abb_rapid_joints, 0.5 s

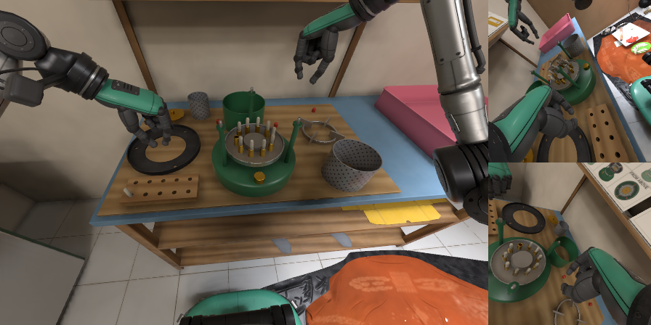R joints 75 39 -27 94 71 -99 -3, 559 -201 276, 0 0 -100, 77 64 0, 9, tips 15 30 124, 15 64 126, 7 44 74, -10 40 66, -22 39 59. L joints 58 46 -28 111 90 -93 -25, 457 150 183, 0 0 -100, -25 97 0, 1, tips 15 -35 124, 16 -58 125, 6 -44 72, -10 -41 63, -21 -40 57. Torso joints 220. Base. Head -6 40. Camera 149 -7 447, 65 -8 -75, -10 -100 2
T_ROB_R: MoveAbsJ [74.8,39.2,-27.3,94.1,70.9,-98.7,-3.0], vmax, fine, tool0;
T_ROB_R: g_MoveTo 9.4;
T_ROB_R: Set_thumb [14.8,29.7,124.2];
T_ROB_R: Set_index [14.9,64.5,125.8];
T_ROB_R: Set_middle [6.5,43.8,74.4];
T_ROB_R: Set_ring [-9.8,40.1,66.1];
T_ROB_R: Set_little [-21.6,38.7,59.5];
T_ROB_L: MoveAbsJ [57.8,46.4,-28.0,111.3,90.0,-92.7,-25.3], vmax, fine, tool0;
T_ROB_L: g_MoveTo 1.1;
T_ROB_L: Set_thumb [15.1,-34.9,123.9];
T_ROB_L: Set_index [16.2,-58.3,125.4];
T_ROB_L: Set_middle [6.4,-43.7,72.0];
T_ROB_L: Set_ring [-9.6,-40.6,63.3];
T_ROB_L: Set_little [-21.4,-40.1,56.9];
Set_torso [219.6];
Set_base [0.0,0.0,0.0];
Set_head [-5.7,40.0];

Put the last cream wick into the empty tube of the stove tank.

T_ROB_R: g_MoveTo 9.2;
T_ROB_R: Set_thumb [14.8,29.5,124.2];
T_ROB_R: Set_index [14.8,63.8,125.7];
T_ROB_R: Set_middle [6.4,43.4,74.2];
T_ROB_R: Set_ring [-9.9,40.1,65.8];
T_ROB_R: Set_little [-21.4,38.6,59.5];
T_ROB_L: MoveAbsJ [35.6,61.4,-16.5,113.5,98.1,-86.5,-45.7], vmax, fine, tool0;
T_ROB_L: g_MoveTo 10.5;
T_ROB_L: Set_thumb [15.1,-28.7,124.0];
T_ROB_L: Set_index [15.1,-64.6,125.6];
T_ROB_L: Set_middle [6.4,-43.8,74.8];
T_ROB_L: Set_ring [-9.7,-40.1,66.0];
T_ROB_L: Set_little [-21.6,-39.1,59.1];
Set_head [-5.8,39.9];
